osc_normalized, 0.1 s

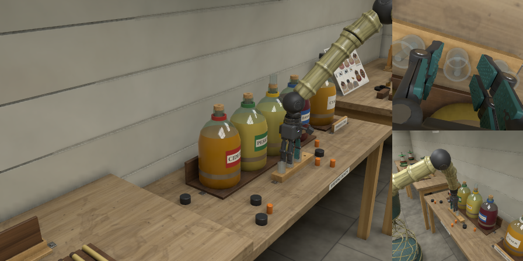R 691 -165 74, 0 0 -100, -9 100 0, 47. Base. Camera -132 1107 770, 69 -63 -36, -68 -73 -3

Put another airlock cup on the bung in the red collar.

[-0.002, 0.000, -0.003, 0.000, 0.000, 0.000, 0.15, 0.000, 0.000, 0.000]
